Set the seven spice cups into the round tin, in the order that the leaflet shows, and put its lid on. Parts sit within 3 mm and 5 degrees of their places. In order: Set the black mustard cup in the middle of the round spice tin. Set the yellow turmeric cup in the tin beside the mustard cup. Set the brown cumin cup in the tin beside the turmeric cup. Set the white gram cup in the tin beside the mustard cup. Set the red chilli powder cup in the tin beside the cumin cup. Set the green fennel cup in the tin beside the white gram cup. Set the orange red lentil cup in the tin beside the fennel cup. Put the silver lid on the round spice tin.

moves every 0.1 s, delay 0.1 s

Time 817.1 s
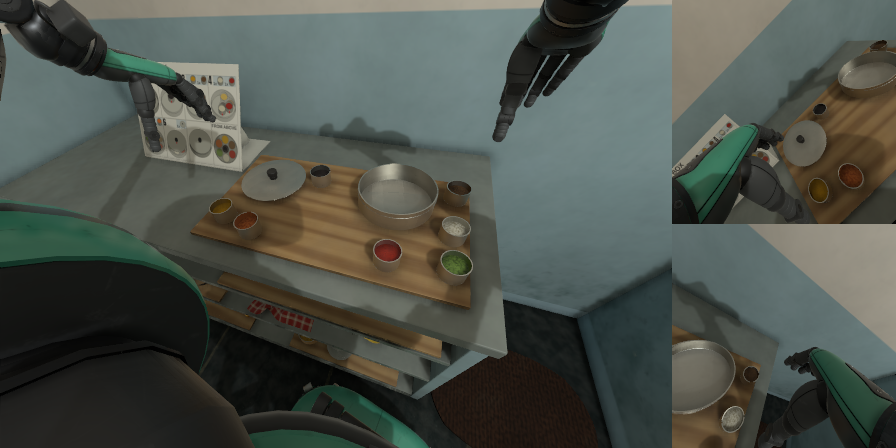C548 R560546342501600500550499586096t515488623i521606624m504606625r487607622l472604602e595527255 L425551358500600501450501413096t515512623i521394624m504394625r487393622l472396602e386559281

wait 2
B500499499
B499497498
B499496498
B499495498
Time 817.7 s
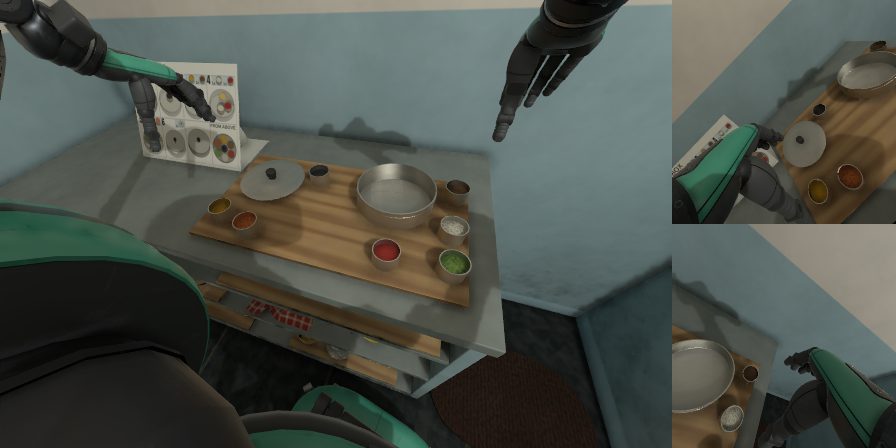C548 R560546342501600500550499586096t515488623i521606624m504606625r487607622l472604602e595527255 L425551358500600500450501413096t515512623i521394624m504394625r487393622l472396602e386559281

B499494497
R500500500 L500500500 B499493496
B499493495
B498492495
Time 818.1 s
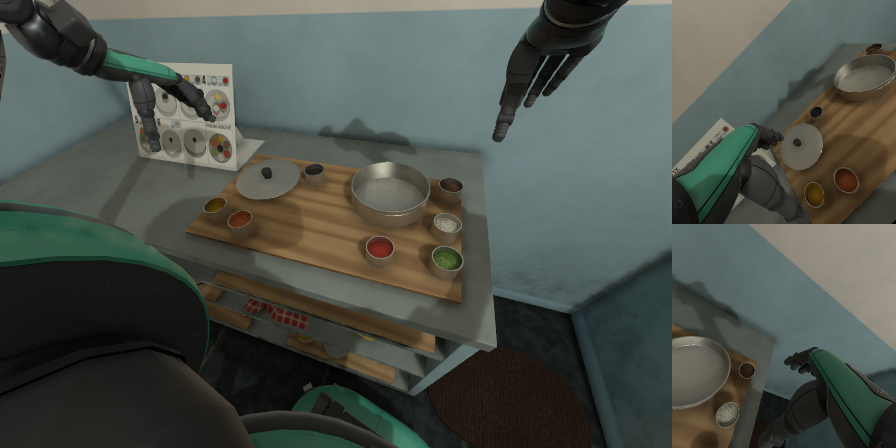C548 R560546342501600500550499586096t515488623i521606624m504606625r487607622l472604602e595527255 L425551358500600500450501413096t515512623i521394624m504394625r487393622l472396602e386559281

B498491494
B498490494
B498490494
B498490494
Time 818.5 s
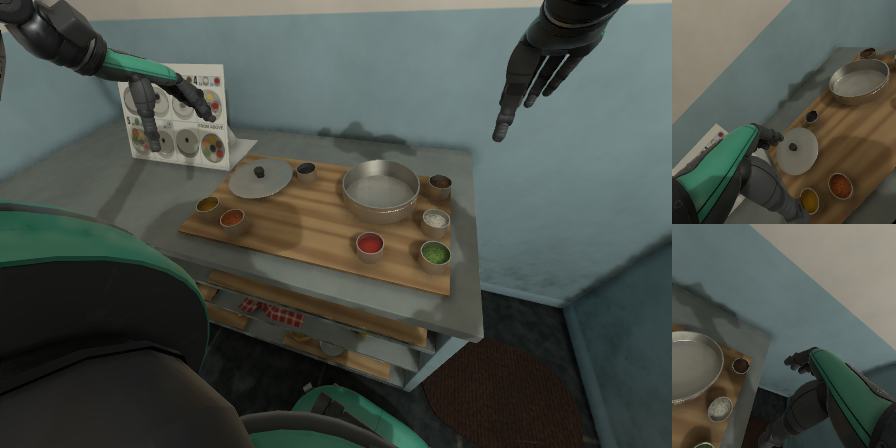C548 R560546342501600500550499586096t515488623i521606624m504606625r487607622l472604602e594527256 L425551358500600500450501413096t515512623i521394624m504394625r487393622l472396602e385559281

B498490494
B498489494
B498489494
B498490494
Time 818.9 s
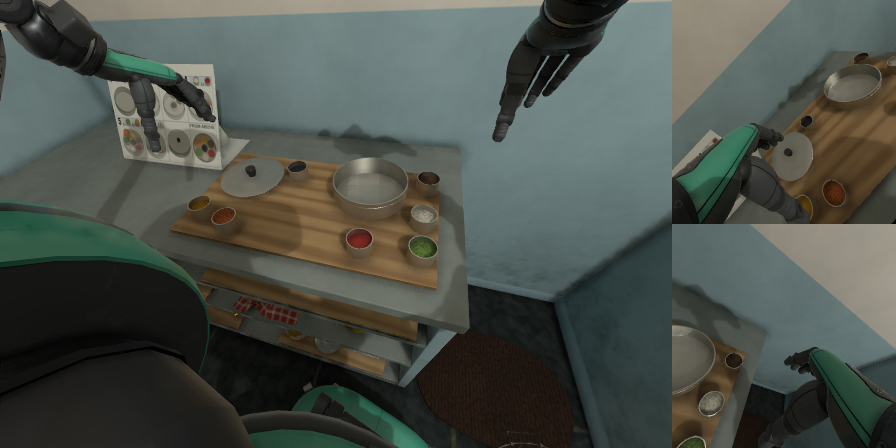C548 R560546342501600500550499586096t515488623i521606624m504606625r487607622l472604602e594527256 L425551358500600500450501413096t515512623i521394624m504394625r487393622l472396602e385559281

B498491494
B498492495
B498493495
B499493496
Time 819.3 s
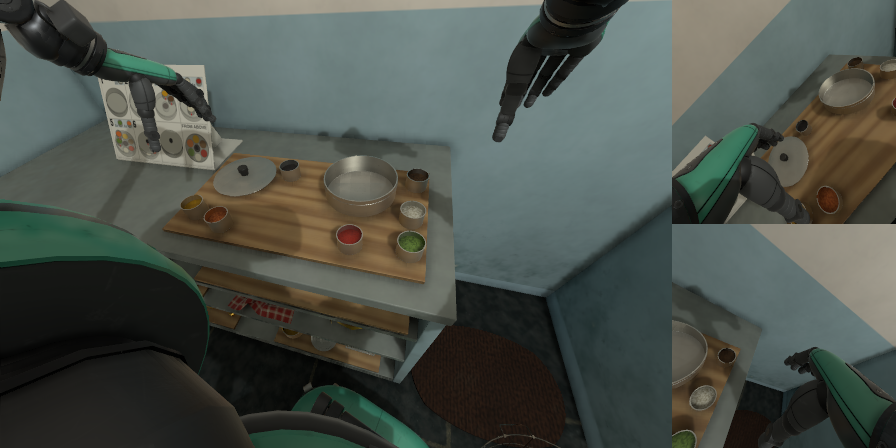C548 R560546342500600500550499586096t515488623i521606624m504606625r487607622l472604602e594527256 L425551358500600500450501413096t515512623i521394624m504394625r487393622l472396602e385559281

B499494497
B499495497
B499496497
hold
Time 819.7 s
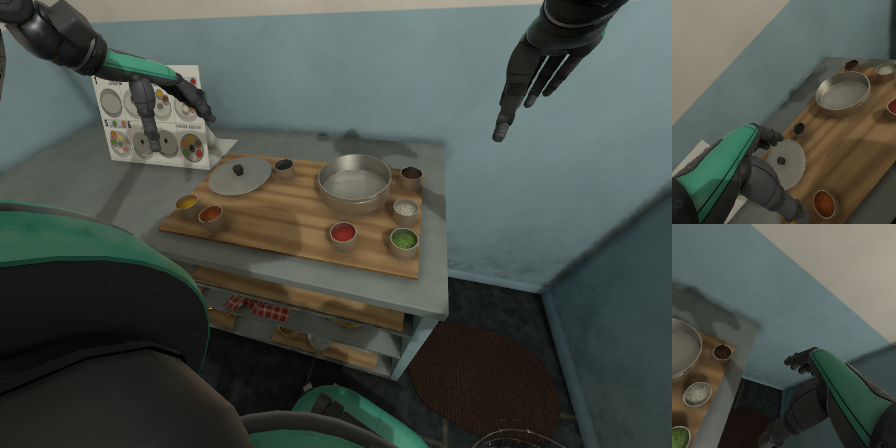C548 R560546342500600500550499586096t515488623i521606624m504606625r487607622l472604602e594527255 L425551358500600501450501413096t515512623i521394624m504394625r487393622l472396602e385559281

B500499500
hold
hold
hold
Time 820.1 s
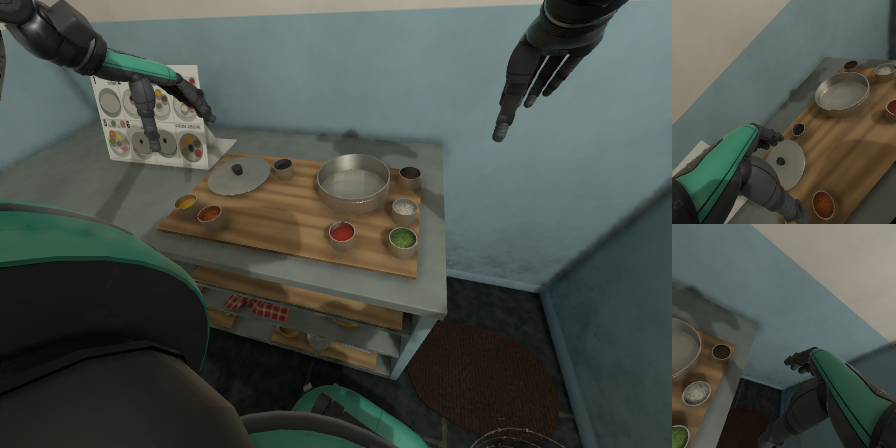C548 R560546342501600500550499586096t515488623i521606624m504606625r487607622l472604602e595527255 L425551358500600500450501413096t515512623i521394624m504394625r487393622l472396602e386559281

hold
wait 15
R500503500 L500503500e503507503
R500512501e504501499 L501511501e509521509
R501521501499500500500e507505499 L501519501e513533513
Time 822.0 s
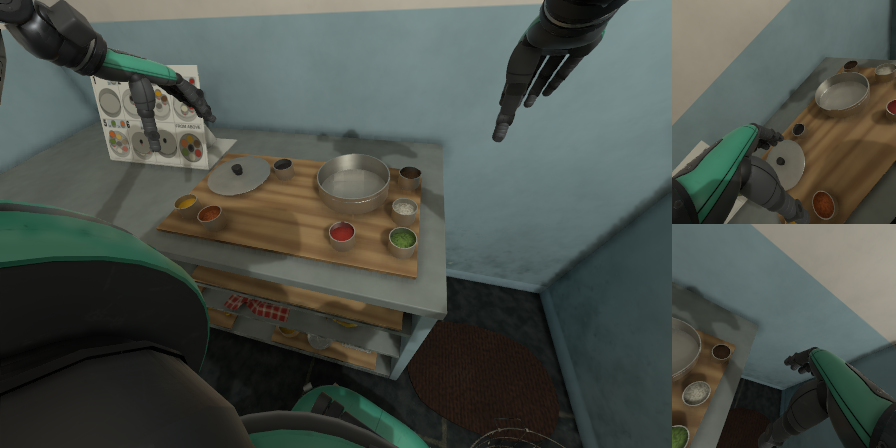C548 R559546342501600501550499586096t515488623i521606624m504606625r487607622l472604602e595528255 L425551358500600501450501413096t515512623i521394624m504394625r487393622l472396602e386560282

R502526501e508511501 L501525502499500501500e514539514
R501528501e508517502 L501527501e515540513
R500521501e506516503 L501521500e512534511
R499516499e505514503 L500517499e510529511
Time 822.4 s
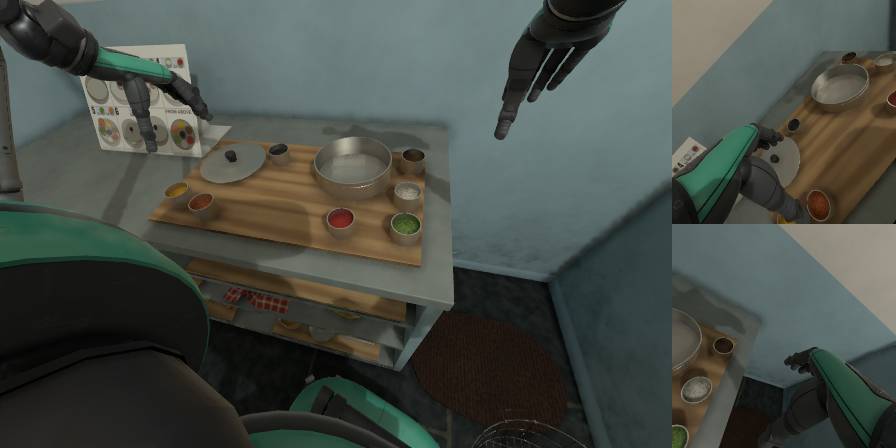C550 R558548338501600499550500587096t515488623i521606624m504606625r487607622l472604602e596522252 L423552354500600500450499413096t515512623i521394624m504394625r487393622l472396602e390566283

R499513498e506513503 L499515498e510528512
R499508498e505511503 L499510499501500499500e509525515
R500500499501500500500e502503501 L499502499e507514511
R500497499
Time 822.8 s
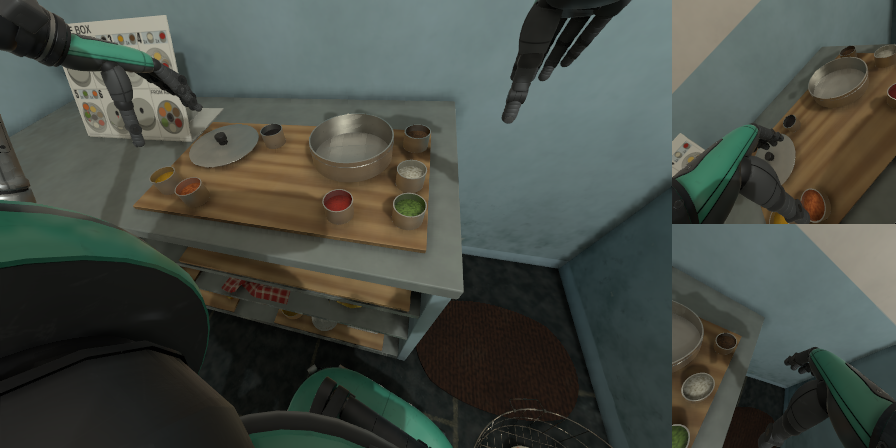C552 R554543334501600500550500587096t515488623i521606624m504606625r487607622l472604602e596517249 L420548349500600500451501413096t515512623i521394624m504394625r487393622l472396602e392568283

hold
hold
hold
R501500501 L501499501
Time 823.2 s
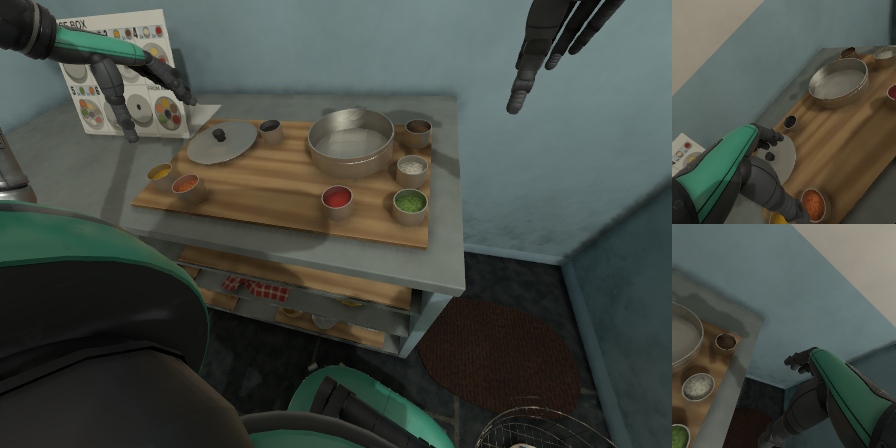C552 R554541334501600501550499587096t515488623i521606624m504606625r487607622l472604602e596516249 L420547349501600501451501413096t515512623i521394624m504394625r487393622l472396602e393568284

R500493500e498490498 L500493500e502495502
R499482498e496479495 L499484498e503488502
R498474497e494472493 L499476497501500500500e502480501
R499473498501500500500e494471493 L499473498e501476501
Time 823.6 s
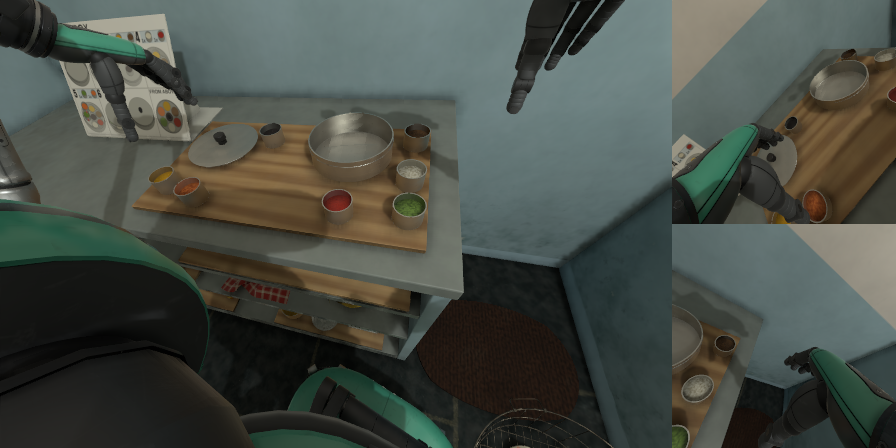C551 R555541334501600501550499587096t515488623i521606624m504606625r487607622l472604602e595515249 L420546349501600501451501413096t515512623i521394624m504394625r487393622l472396602e394568286

R500476500e494473494 L500475500e501476500
R501479501e494474494 L501478501e501477499
R501482501e494476495 L501481501e500479497
R500481500e495477495 L501481500e500480497
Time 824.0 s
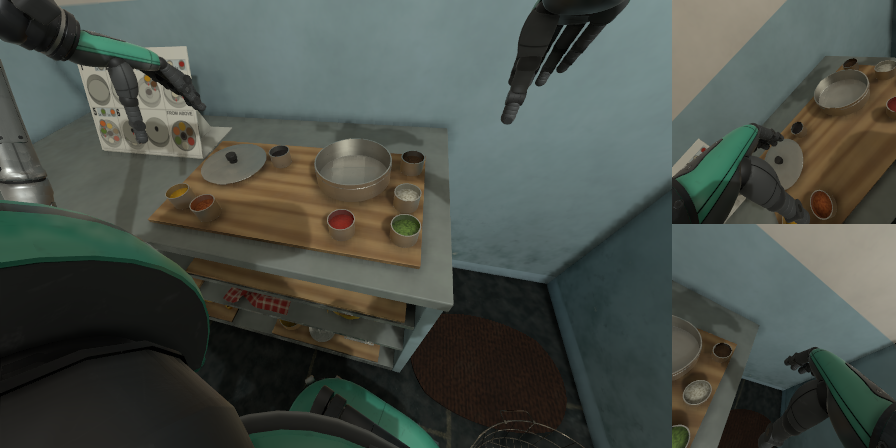C549 R558541339501600501550498587096t515488623i521606624m504606625r487607622l472604602e595513250 L424547355501600501450501413096t515512623i521394624m504394625r487393622l472396602e397568292

R500482500e495478496 L500481500e501480498
R500482500500500500500e495477496 L500480500e501480498
R501484501e495478496 L501483501e501481498
R501489501499500500500e496481497 L501488501e502485497
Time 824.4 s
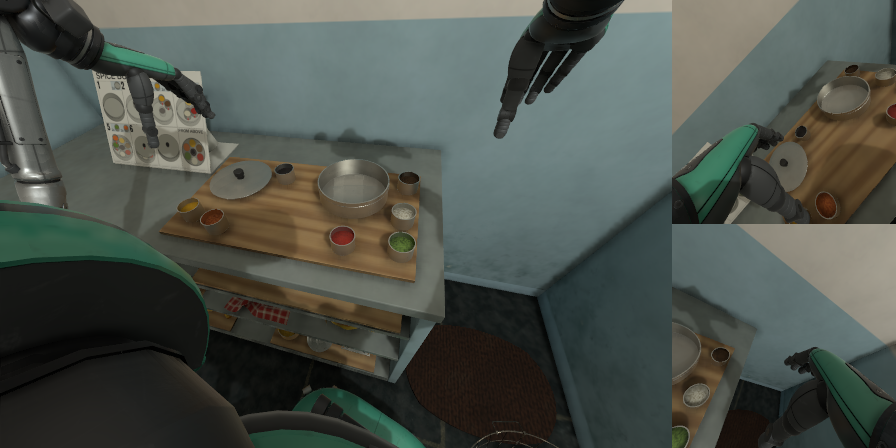C547 R560544343501600501550499586096t515488623i521606624m504606625r487607622l472604602e596515252 L426549359501600501450501413096t515512623i521394624m504394625r487393622l472396602e399571295

Re498490498 Le504493498
hold
L500501501499500500500
hold
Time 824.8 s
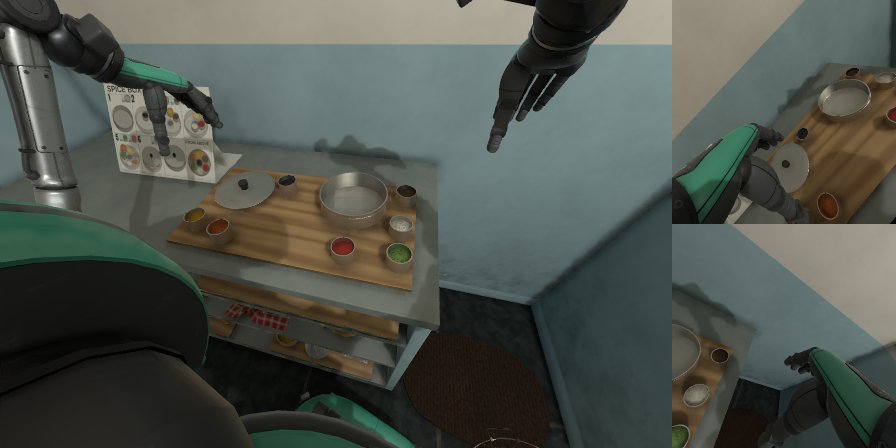C546 R562547345500600500550500586096t515488623i521606624m504606625r487607622l472604602e596516253 L428553361501600501450501413096t515512623i521394624m504394625r487393622l472396602e402574296

hold
R500499500 L500499499
Li499500500m500505500r500501500
Li497500500m500529496r500518501l500505503
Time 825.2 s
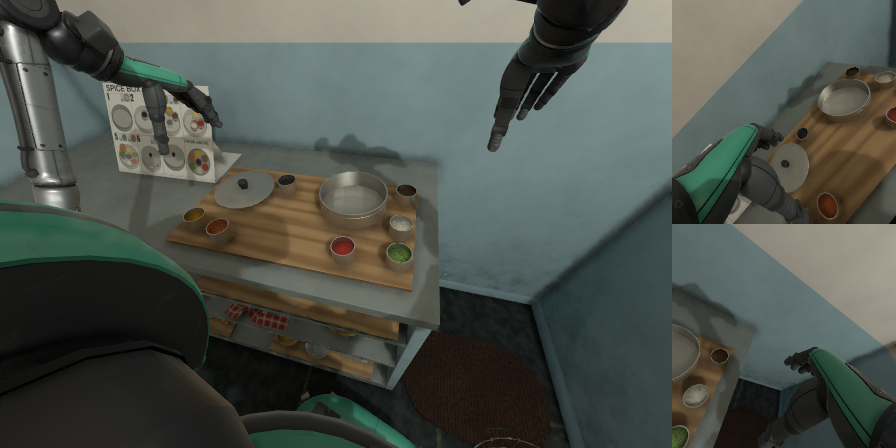C546 R562547345500600500551499586096t515488623i521606624m504606625r487607622l472604602e596516253 L428552361501600500450501413096t515512623i521394624m504394625r487393622l472396602e402573296

Li496500500m501553477r501547490l503533506
Li495500500m502552460r502562461l507560489
Lm502530456r502543450l507557460
R500499499 Lm501510472r501517458l502529455
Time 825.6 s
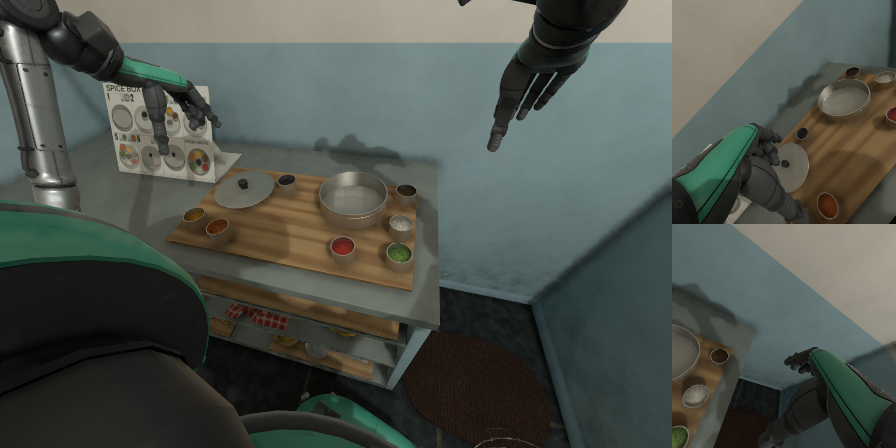C546 R562547345501600500551499586096t515488623i521606624m504606625r487607622l472604602e596516253 L428552361501600500450501413074t515512623i516395624m505452594r489453597l477446601e402573296

Lm500501489l500504471
Lm500501497r501501493l500498489
hold
hold
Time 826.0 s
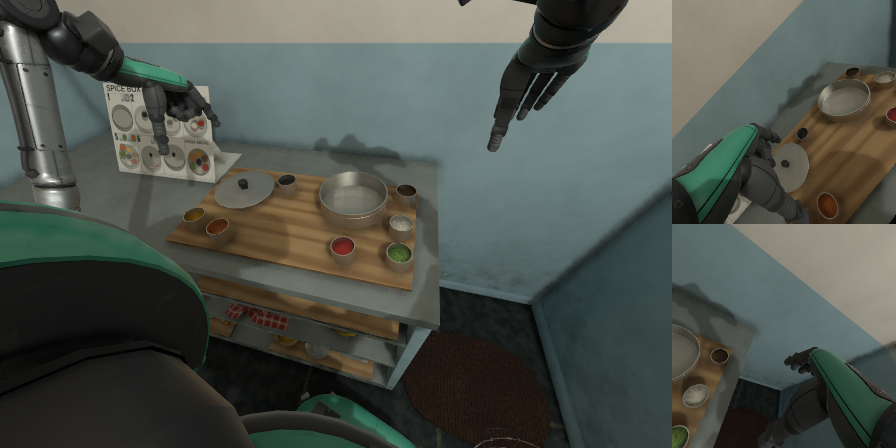C546 R562547345501600500551499586096t515488623i521606624m504606625r487607622l472604602e596516253 L428552361501600500450501413072t515512623i515395624m506456575r490460567l478461561e402573296

Ll501500499
R501500499500499500500 L501500501t500497501i500509502
R505503498500496500500 L504505505t500491502i500514502e495498496
R510507496500493500500 L507512512t500489501i500515501e490495492
R518512493500489500500 L513521521t500488500i500505500e488492490
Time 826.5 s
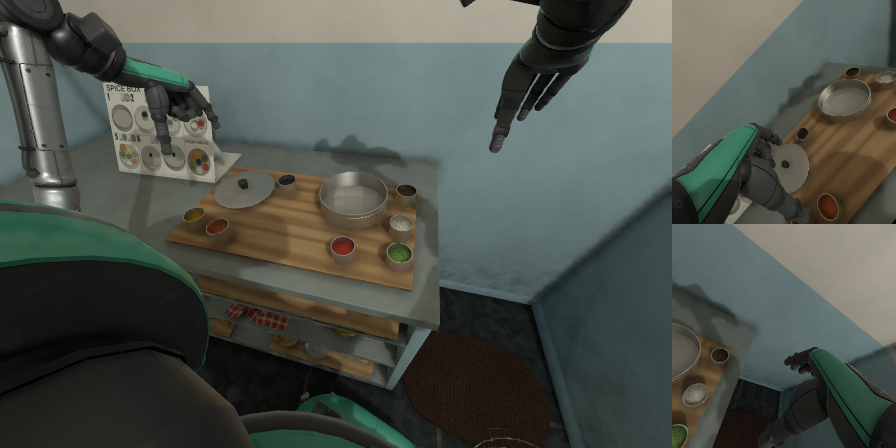C546 R563548344501600500547499588096t515488623i521606624m504606625r487607622l472604602e598517251 L429554363501600500450500413060t515506625i515406626m506456575r491460566l479461560e400572295

R526517491500487500500 L518527528t500491500i500503500e492493495
R532521489500487501500 L521532532501501500500t500490501i501513500m500500498r499499499l500500499
R534523488500487501500 L522535535t500498500i500502500m500500499l500501500
R530519489500486500500 L522535536501500500500t500489500i500509500m500500499r500500499l500500499e508499511
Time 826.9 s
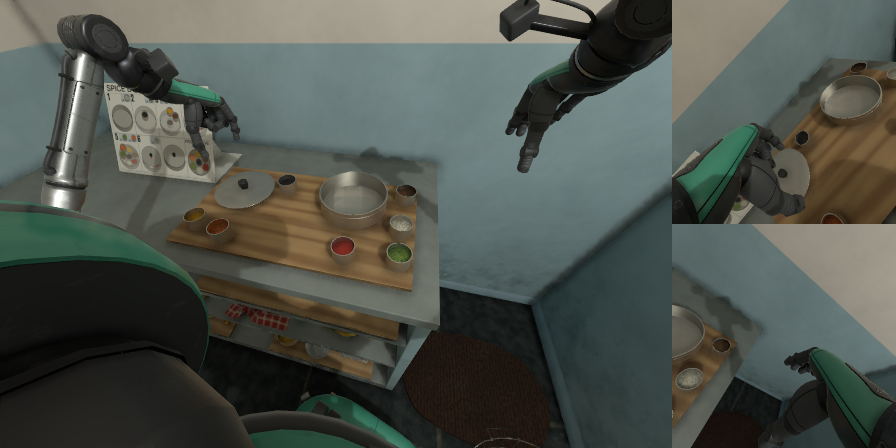C546 R575556340500600500530500595096t515488623i521606624m504606625r487607622l472604602e608524241 L436566375500600500449500414042t515494625i516417626m506456574r490460566l479461559e398569295

R523516492500487500500 L521534536t500502499i500494499m500500501r500500501l500500501e511500514
R516510494500489501500 L522534536i500496500l501500500
R510506496500492500500 L522535535l500500501
R505502499500496500500 L521535535t500502500
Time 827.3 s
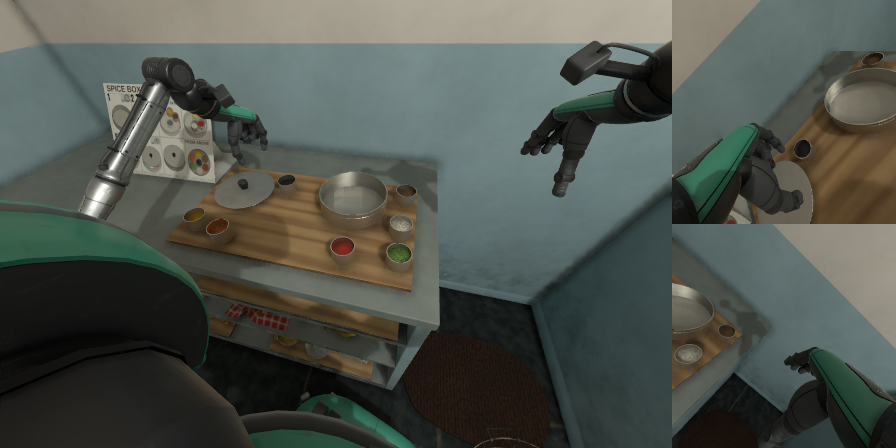C546 R583562337500600500513500599096t515488623i521606624m504606625r487607622l472604602e612528235 L444580389500600499449499414042t515493624i515414625m506456574r490460566l479461560e401568300

L521536533
L518535528501501500500l500500499
L515531522
L509523514502500500500
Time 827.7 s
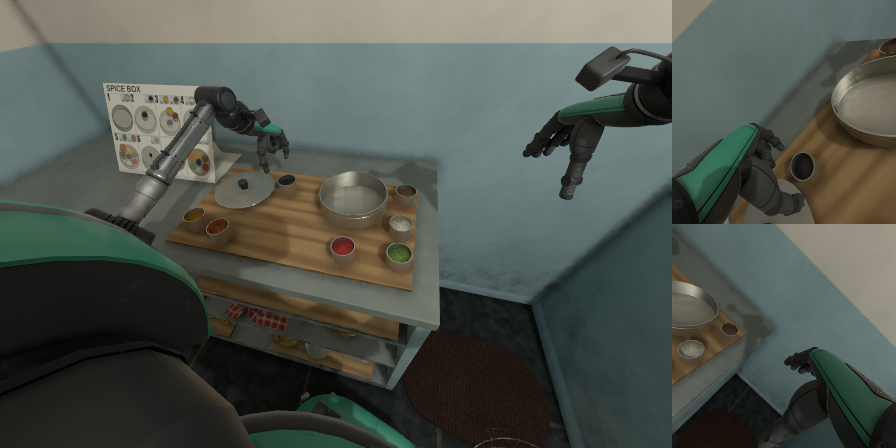C546 R585563337500600500510500600096t515488623i521606624m504606625r487607622l472604602e612529234 L452595403500600499449499414045t515495624i515412626m506456574r490460566l478461560e411570308

L504516506
L502508502
hold
hold
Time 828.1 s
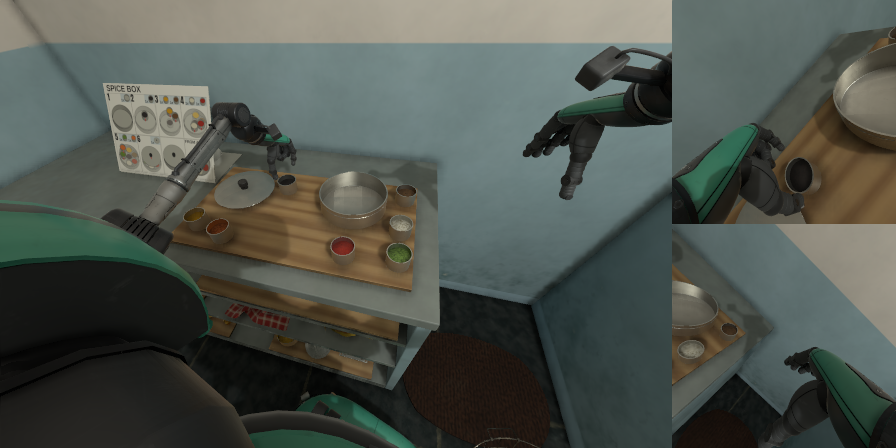C546 R585563337500600500510500600096t515488623i521606624m504606625r487607622l472604602e612529234 L455603407500600500449500414045t515495624i515412626m506456574r490460566l478461559e415572309

hold
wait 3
L499504500
L498511500
L498518500
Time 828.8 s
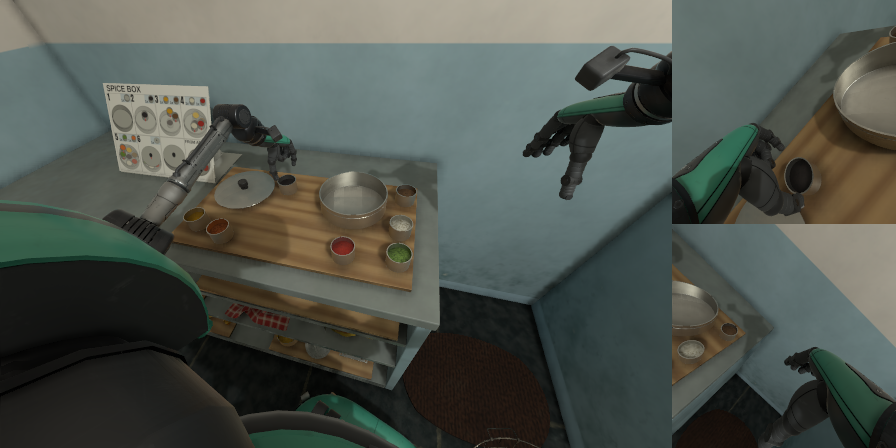C546 R585563337500600500510500600096t515488623i521606624m504606625r487607622l472604602e612529234 L455605407500600500449500414045t515495624i515412626m506456574r490460566l478461559e415573309

L499522500
L500518499
L500512499
L500506500
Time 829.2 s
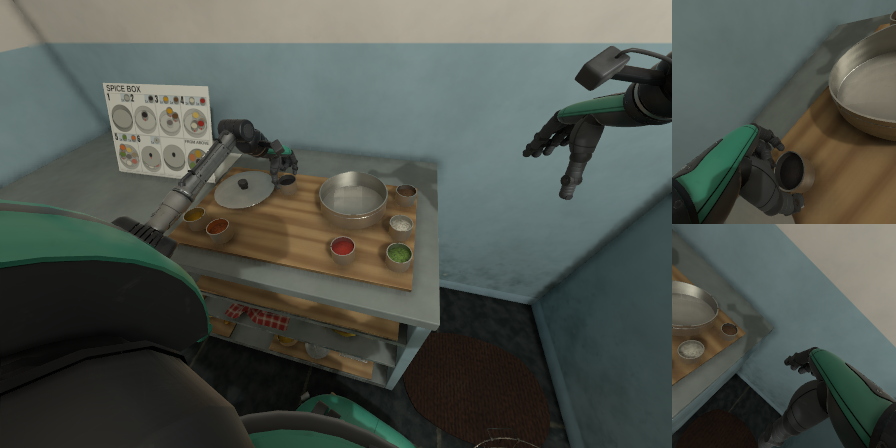C546 R585563337500600500510500600096t515488623i521606624m504606625r487607622l472604602e612529234 L454612407500600500449500414045t515495624i515412626m506456574r490460566l478461559e416575308

hold
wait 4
Lt500498500i500501500
Lt500492500i500507500
Lt500489500i500510500
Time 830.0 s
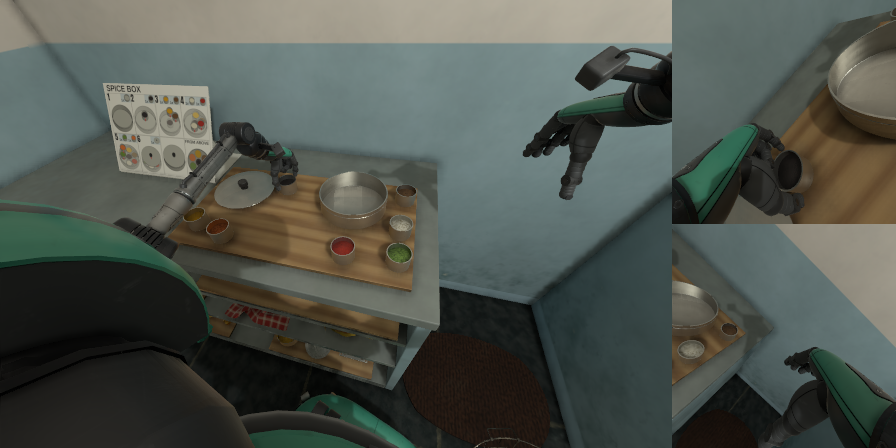C546 R585563337500600500510500600096t515488623i521606624m504606625r487607622l472604602e612529234 L454614407500600500449500414044t515494624i515413626m506456574r490460566l478461559e416576308

Lt500497500i500502500m500500499r500500499
Lt500494500i500505500m500500497r500500497l501500498
Lt500493499i500506499
L500498500t500492499i500508499m500500497r500500497l501499497
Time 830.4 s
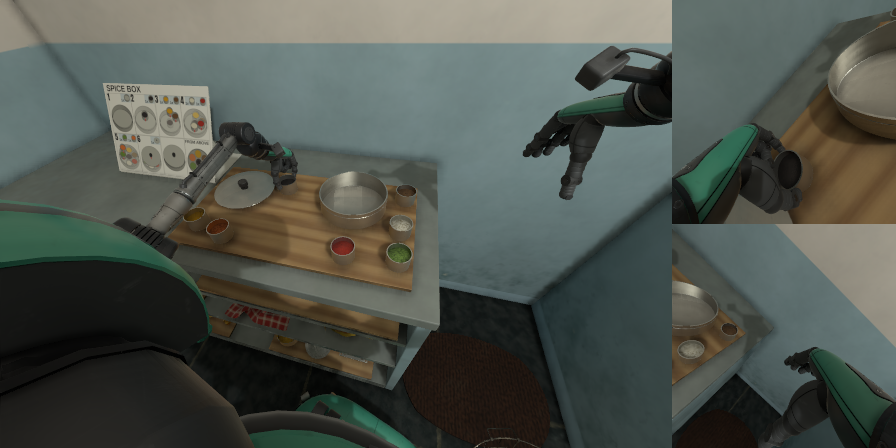C546 R585563337500600500510500600096t515488623i521606624m504606625r487607622l472604602e612529234 L454614407500600500449500414035t515487625i515418626m506456572r490460564l479461558e416576308

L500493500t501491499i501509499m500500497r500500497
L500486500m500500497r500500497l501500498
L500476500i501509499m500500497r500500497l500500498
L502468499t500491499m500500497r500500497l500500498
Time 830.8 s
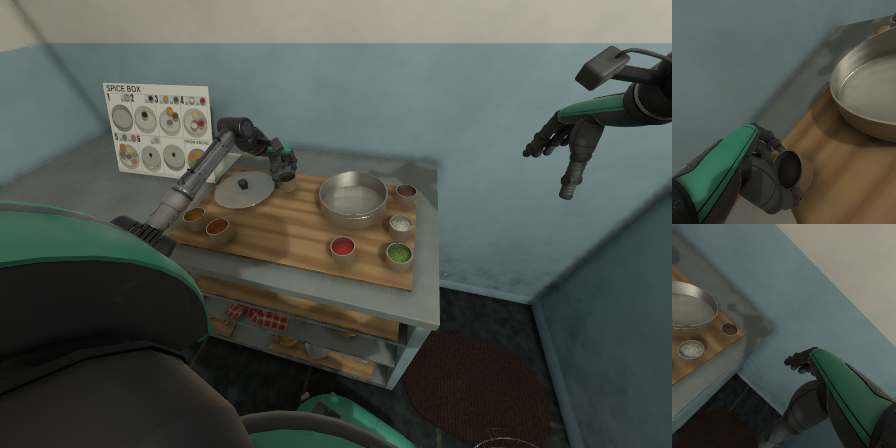C546 R585563337500600500510500600096t515488623i521606624m504606625r487607622l472604602e612529234 L454610407500600501449500414034t515487624i515419625m506456569r490460561l479460555e415575308

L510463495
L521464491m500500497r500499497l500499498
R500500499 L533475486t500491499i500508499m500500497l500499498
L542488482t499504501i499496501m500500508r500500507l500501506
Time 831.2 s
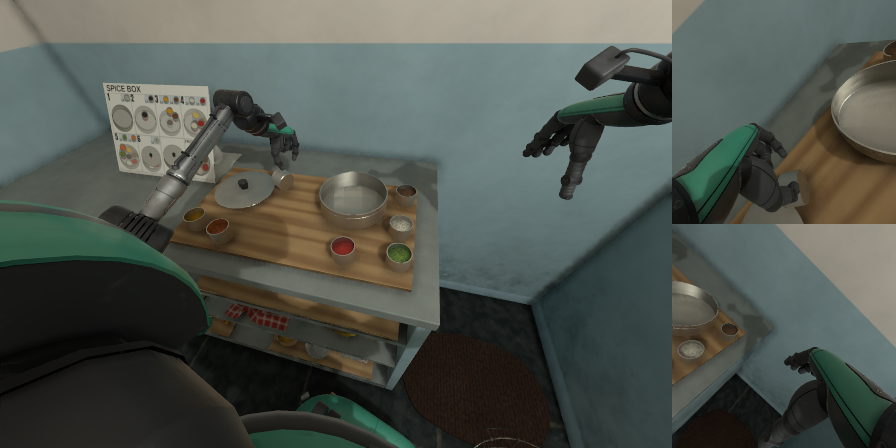C546 R585563337500600500510500600096t515488623i521606624m504606625r487607622l472604602e612529234 L463594403500600501449500414022t515479623i516427624m506456565r490459558l478459552e416571311

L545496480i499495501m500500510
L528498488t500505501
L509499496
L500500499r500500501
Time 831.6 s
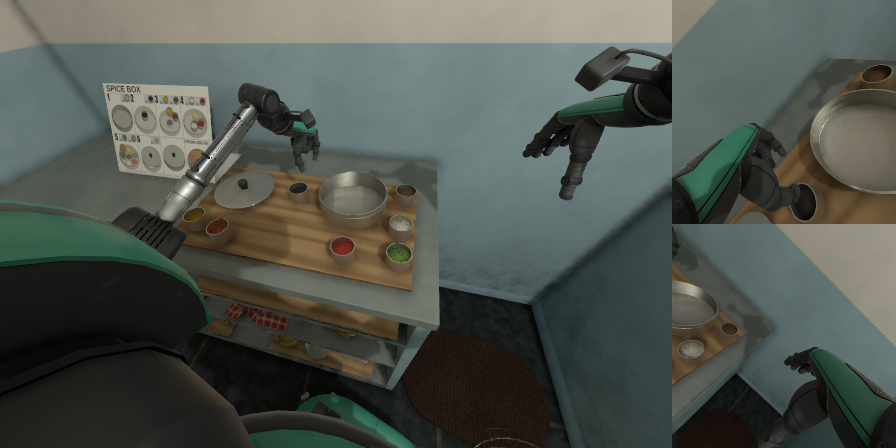C546 R585563337500600500510500600096t515488623i521606624m504606625r487607622l472604602e612529234 L475593398499600501449500414029t515484624i515423625m506456574r490460566l478461559e419573311

hold
hold
L494503498500503500500t500501500i500499500
L487508497500506500500t500506500i500494500
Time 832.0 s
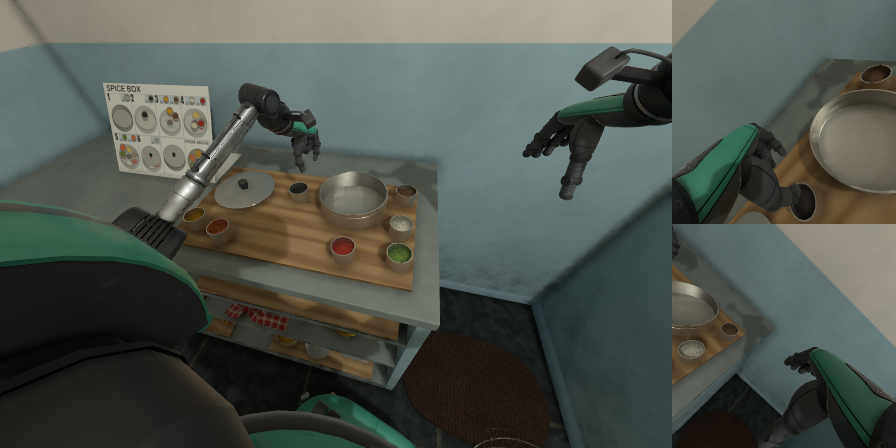C546 R585563337500600500510500600096t515488623i521606624m504606625r487607622l472604602e612529234 L475593398500600500449500414029t515484624i515422625m506456574r490460566l478461559e419574311

L480517496500508500500t500511500i500489500
L477523495500508499500i500491500
L483522496499507499500
L492516498499507500500
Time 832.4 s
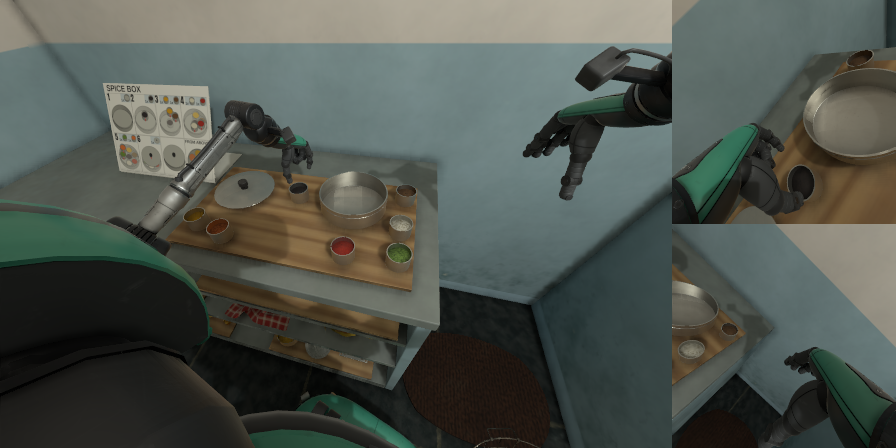C546 R585563337500600500510500600096t515488623i521606624m504606625r487607622l472604602e612529234 L467601396500600500439500421044t515494625i515412625m506456574r490460566l478461559e414574307

L499508499
hold
L500500500
hold
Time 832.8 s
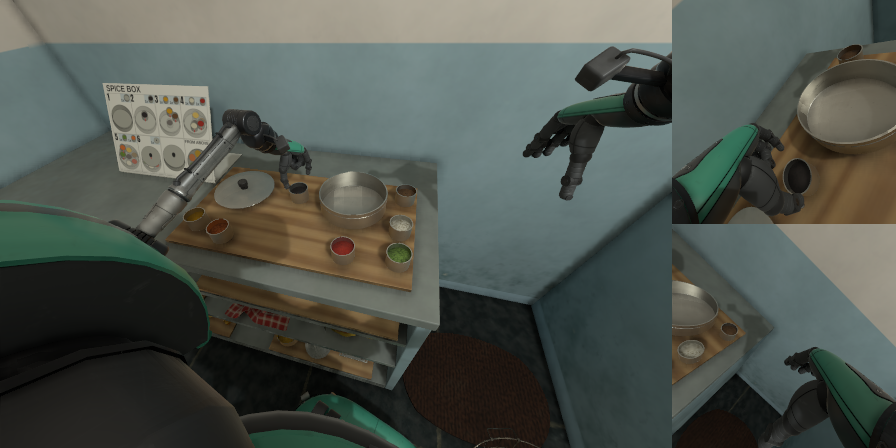C546 R585563337500600500510500600096t515488623i521606624m504606625r487607622l472604602e612529234 L466604396500600500435500424046t515495624i515412625m506456574r490460566l478461559e413575306

hold
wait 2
L499504500
L498509501
L497516501
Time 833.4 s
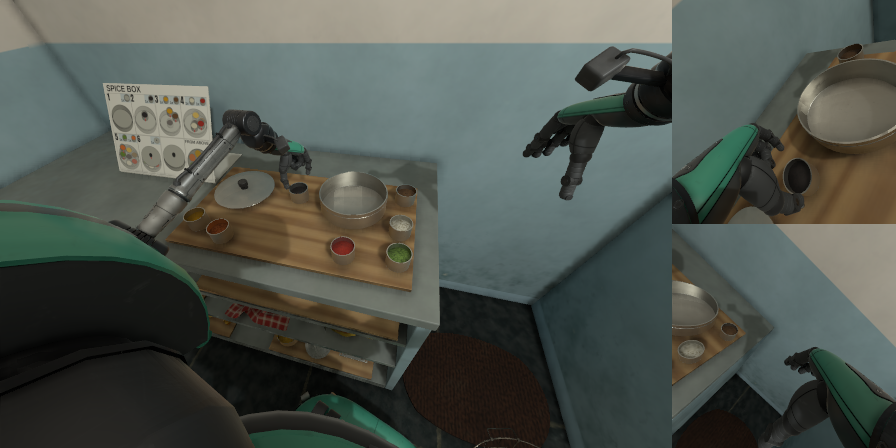C546 R585563337500600500510500600096t515488623i521606624m504606625r487607622l472604602e612529234 L466605396500600500435500424046t515495624i515412625m506456574r490460566l478461559e413575306

L498520501
L499518500
L500511499
L500505499
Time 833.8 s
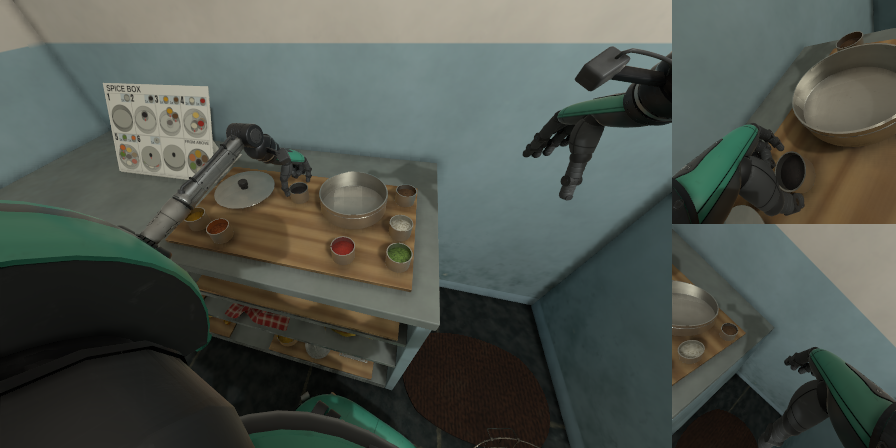C546 R585563337500600500510500600096t515488623i521606624m504606625r487607622l472604602e612529234 L465612396500600500436500424046t515495624i515412625m506456574r490460566l478461559e413577304

L500501500
hold
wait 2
Lt500494500i500506500
Lt500489500i500511500
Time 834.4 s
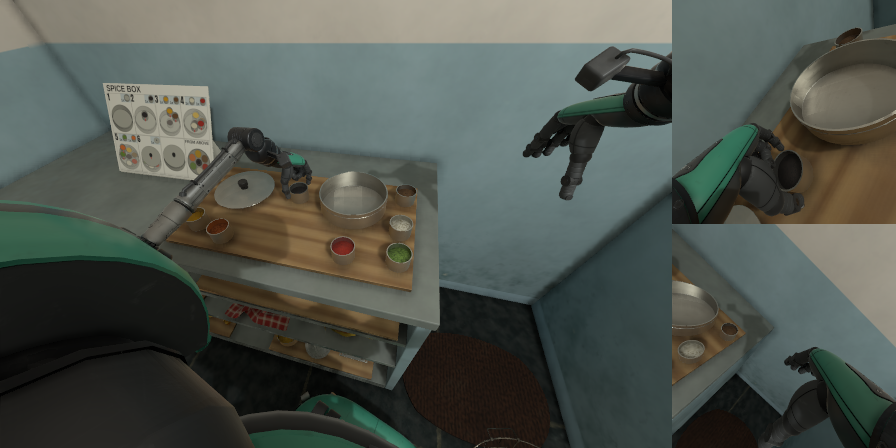C546 R585563337500600500510500600096t515488623i521606624m504606625r487607622l472604602e612529234 L465614396500600500435500424045t515495624i515412625m506456574r490460566l478461559e413578304

Lt500496500i500504500m500500499r500500499
Li500501500m500501500r499500500
Lt500498500i501504500m500500499
Lt500493499i501509499m500500497r500500498l501500498
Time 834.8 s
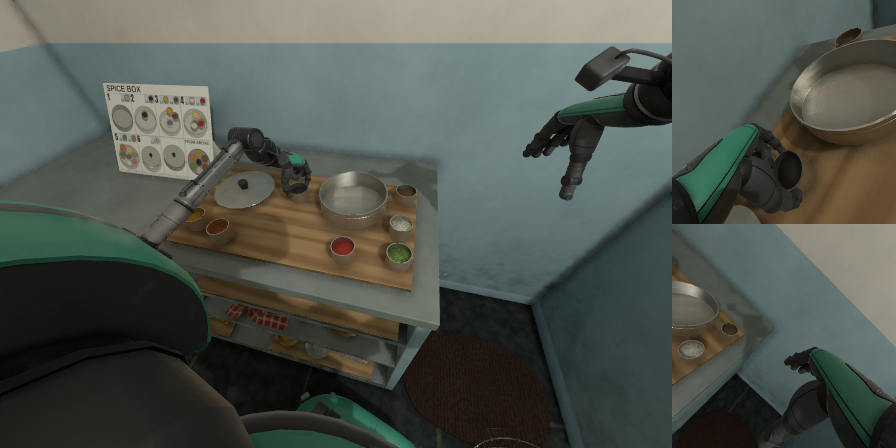C546 R585563337500600500510500600096t515488623i521606624m504606625r487607622l472604602e612529234 L465614396500600500436500424037t515490625i515418625m506456574r490460566l478461559e413578304

L500496500t500492499i501509499m500500497r501500497
L500489500t500491499i500509499m500500497l501499497
L500477500t500490500m500500497r500500497
L500465500t501490500m500500497r500500497l500500498
